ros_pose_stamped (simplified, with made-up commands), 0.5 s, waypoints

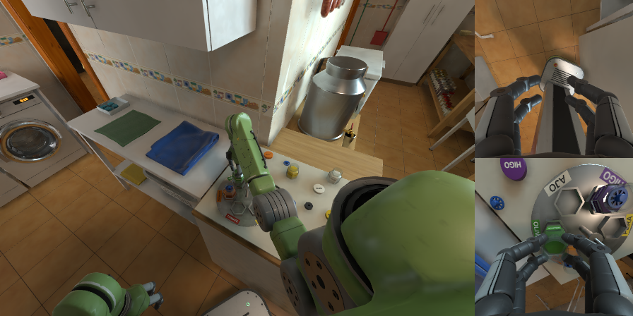R 556 -268 126, 0 -1 -100, -100 -2 0, 20, tips 19 -16 145, 18 19 146, -18 20 145, -18 -17 146. L 243 188 98, 0 0 -100, 36 -93 0, 40, tips 18 28 147, 18 -28 146, -18 -28 146, -18 28 147. Base. Camera 103 -35 759, 61 -30 -74, -45 -89 0
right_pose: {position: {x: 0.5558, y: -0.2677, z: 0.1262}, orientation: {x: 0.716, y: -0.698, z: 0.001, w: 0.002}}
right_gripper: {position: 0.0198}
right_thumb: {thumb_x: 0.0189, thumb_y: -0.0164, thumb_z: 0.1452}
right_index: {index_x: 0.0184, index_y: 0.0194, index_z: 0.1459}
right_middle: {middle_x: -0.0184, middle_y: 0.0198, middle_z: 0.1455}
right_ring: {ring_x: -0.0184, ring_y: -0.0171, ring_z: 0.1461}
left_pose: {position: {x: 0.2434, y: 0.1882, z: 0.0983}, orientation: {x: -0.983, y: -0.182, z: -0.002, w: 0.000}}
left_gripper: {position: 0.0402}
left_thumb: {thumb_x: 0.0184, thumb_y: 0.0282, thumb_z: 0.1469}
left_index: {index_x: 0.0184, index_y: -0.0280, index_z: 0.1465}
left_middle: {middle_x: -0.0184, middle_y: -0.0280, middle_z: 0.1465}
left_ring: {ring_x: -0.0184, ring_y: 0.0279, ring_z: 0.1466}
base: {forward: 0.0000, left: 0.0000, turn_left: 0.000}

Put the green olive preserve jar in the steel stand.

right_pose: {position: {x: 0.5561, y: -0.2665, z: 0.1205}, orientation: {x: 0.719, y: -0.695, z: 0.000, w: 0.001}}
right_gripper: {position: 0.0053}
right_thumb: {thumb_x: 0.0179, thumb_y: 0.0056, thumb_z: 0.1347}
right_index: {index_x: 0.0194, index_y: -0.0166, index_z: 0.1269}
right_middle: {middle_x: -0.0174, middle_y: -0.0141, middle_z: 0.1275}
right_ring: {ring_x: -0.0184, ring_y: 0.0174, ring_z: 0.1277}
left_pose: {position: {x: 0.2433, y: 0.1879, z: 0.0984}, orientation: {x: -0.983, y: -0.182, z: -0.002, w: 0.000}}
left_gripper: {position: 0.0397}
left_index: {index_x: 0.0184, index_y: -0.0276, index_z: 0.1467}
left_middle: {middle_x: -0.0184, middle_y: -0.0276, middle_z: 0.1467}
left_ring: {ring_x: -0.0184, ring_y: 0.0282, ring_z: 0.1467}
base: {forward: -0.0001, left: -0.0001, turn_left: 0.000}
